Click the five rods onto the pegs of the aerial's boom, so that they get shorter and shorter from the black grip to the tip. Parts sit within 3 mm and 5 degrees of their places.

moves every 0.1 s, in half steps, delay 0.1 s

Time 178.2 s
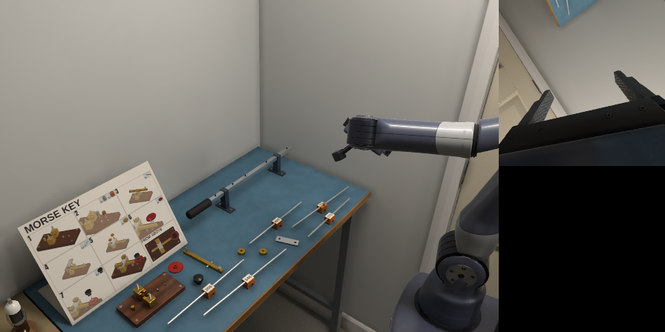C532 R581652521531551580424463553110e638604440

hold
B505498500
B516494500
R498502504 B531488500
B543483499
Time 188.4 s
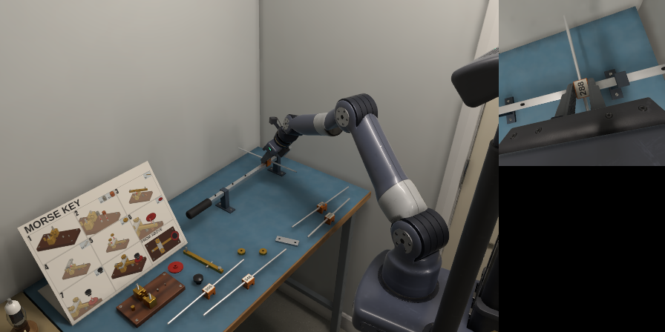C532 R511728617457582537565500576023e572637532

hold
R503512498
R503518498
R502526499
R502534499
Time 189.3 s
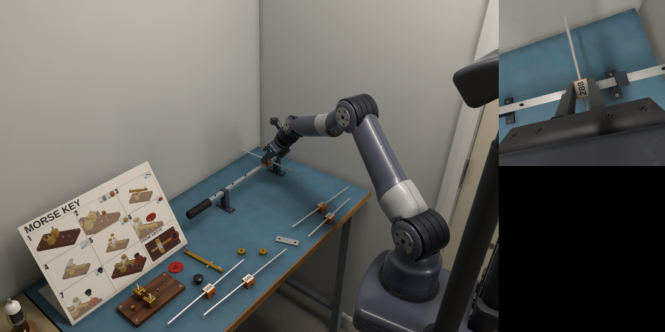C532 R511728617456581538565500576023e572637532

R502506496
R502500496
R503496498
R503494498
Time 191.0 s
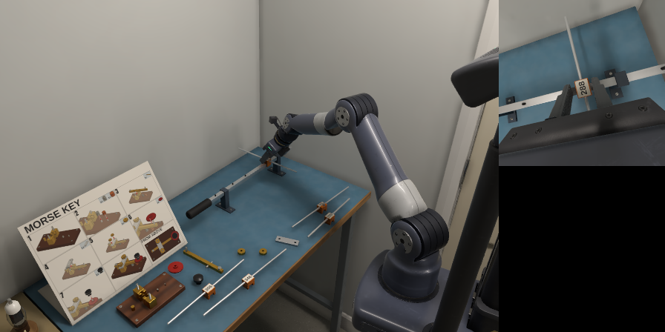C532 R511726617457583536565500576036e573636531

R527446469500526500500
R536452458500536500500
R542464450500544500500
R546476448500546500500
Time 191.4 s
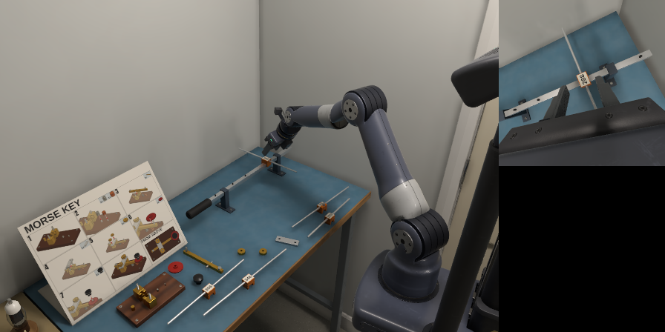C532 R516715612464583544577500563049e576626522

R546482448500546500500
R547488449499548498500
R546492448497548500500
R546496448498548501500
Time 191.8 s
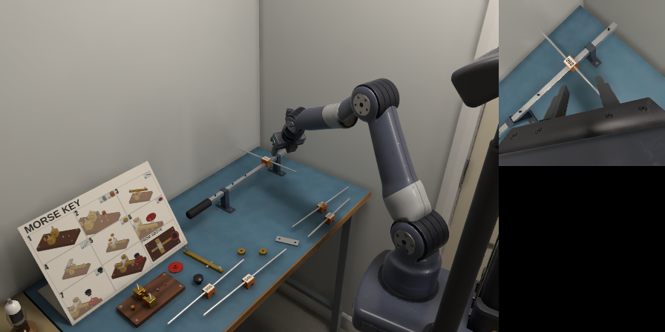C532 R526711600482583553595500533049e578617510

R547498446500548500500
R546502445500548500500
R546506445500548500500
R548510444500548500500
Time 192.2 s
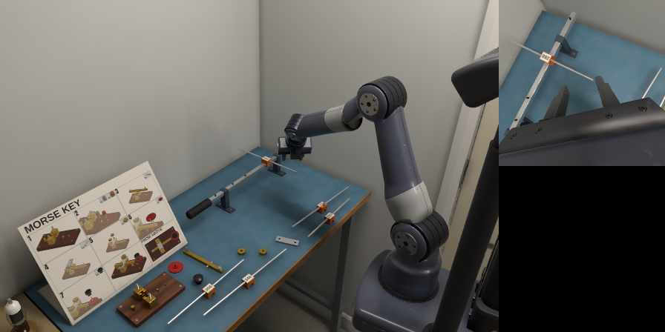C532 R536710588501583556600500498049e580613502

R548512444498548501500
R546516445498546501500
R545522443498546501500
R544530442500546500500
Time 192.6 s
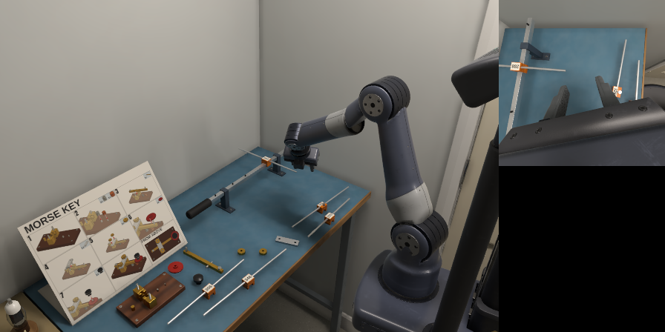C532 R546713576521583552593500463049e580612498

R543538444500544500500
R535548453498538501500
R526552465498530501500
R516548478500518500500
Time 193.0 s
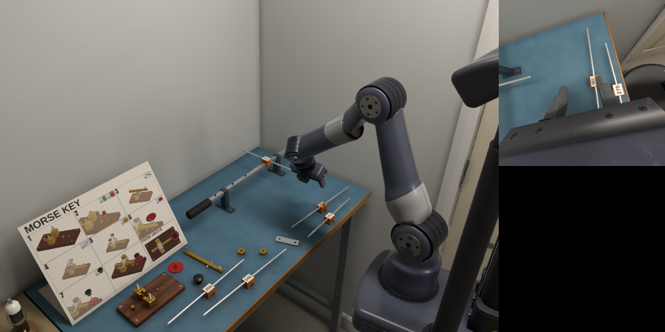C532 R554721564536583542576500435049e577613498

R507536490500508500500
R505520496
hold
hold
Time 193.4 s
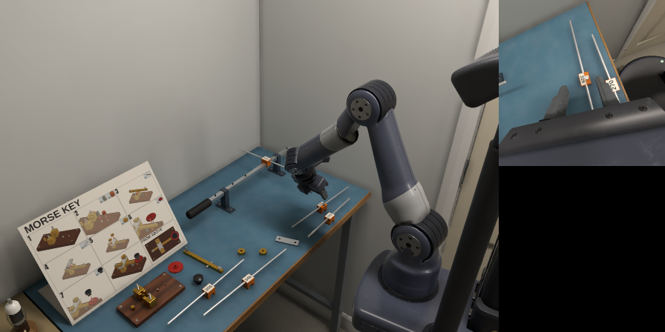C532 R556729561539583539570500429049e573615501

hold
R505516504500500500492
R510532507
R512540509
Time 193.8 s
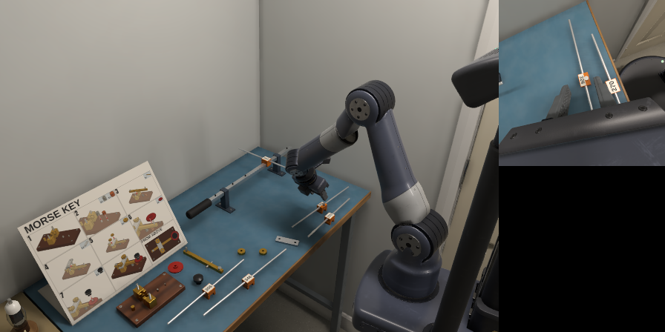C532 R557732561539583539570500429041e573616502

R513542510
R511540512
R510534510
R509528508
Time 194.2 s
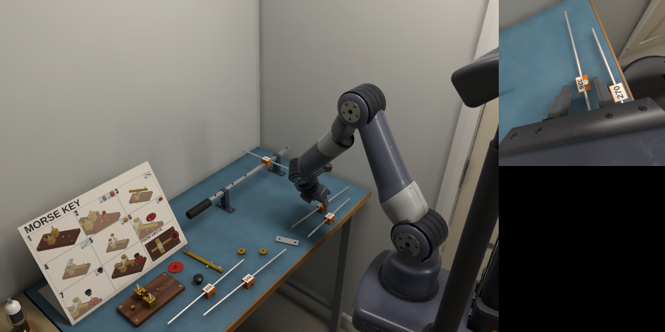C532 R560741564540583539570500429041e569620507

R508524507
R505514504
hold
R502498499
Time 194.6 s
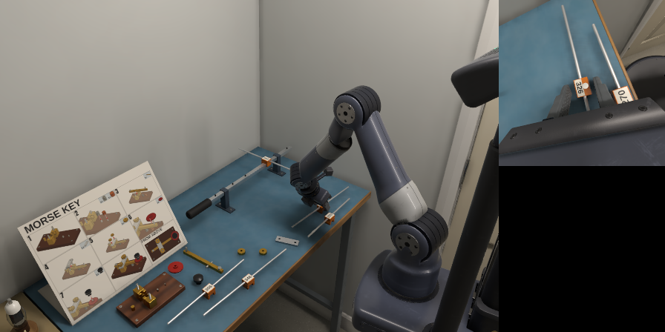C532 R561745565539583539570500429041e567623511

R502498499500500500460
hold
hold
hold
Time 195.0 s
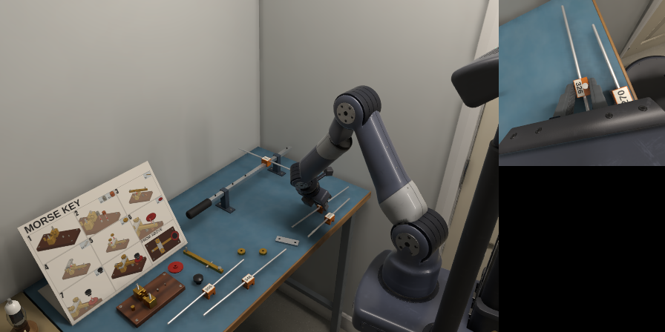C532 R561745565540583539570500429024e567623511

hold
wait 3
R500478500
R497456500
R487434503500492500500
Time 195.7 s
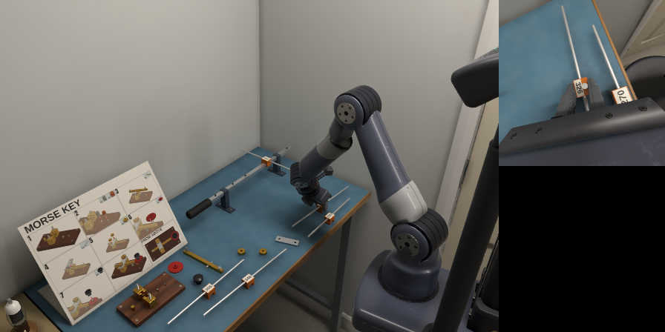C532 R561743565540583539570500429023e568622510

R472420506500482500500
R450420510500470500500
R432428517500460500500
R423440518500454500500
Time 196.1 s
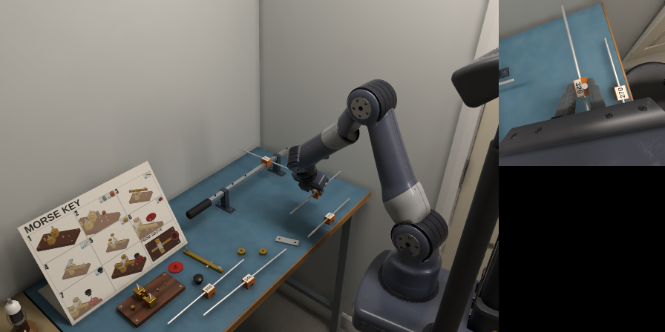C532 R554728566534583544579500439023e574615501

R422452519500452500500
R422464519500454500500
R419470519500454500500
R419478516501454502500
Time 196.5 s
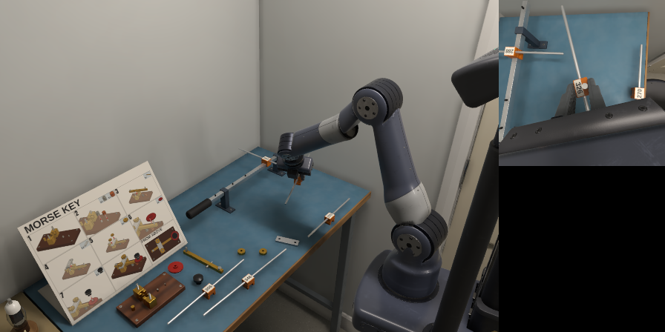C532 R537717571517584552595500470023e576613497

R421482515501452502500
R421484515500452500500
R421488515500454500500
R421492515500454500500
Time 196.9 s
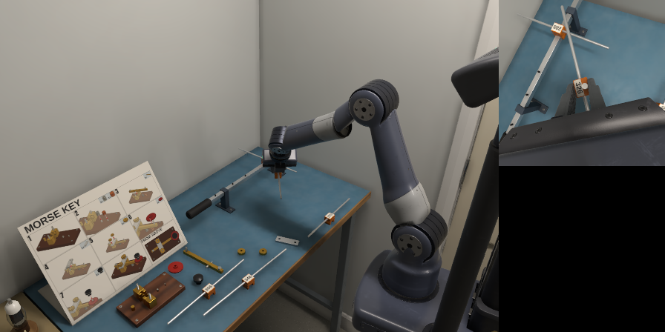C532 R519713575497583555600500505023e573614498

R423494514500452500500
R421496512500452500500
R421500512501454502500
R423506511501454502500
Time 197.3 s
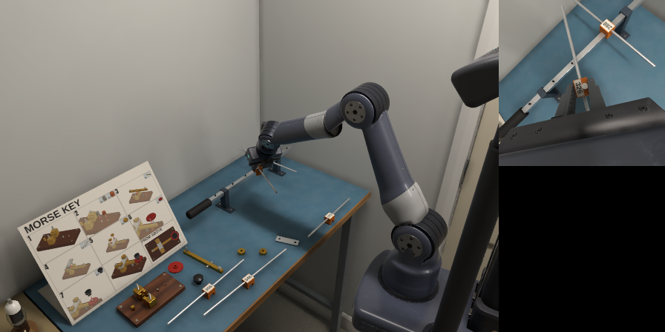C532 R501712578478584550592500540023e569618502

R427508510500454500500
R436512509500460500500
R448518507500468500500
R466522505500478500500
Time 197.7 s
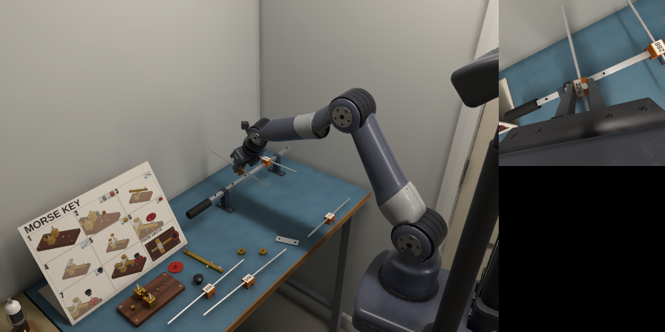C532 R485714581463583541574500567023e563624508

R481520502500486500500
R493510500
R500504500501498502500
hold
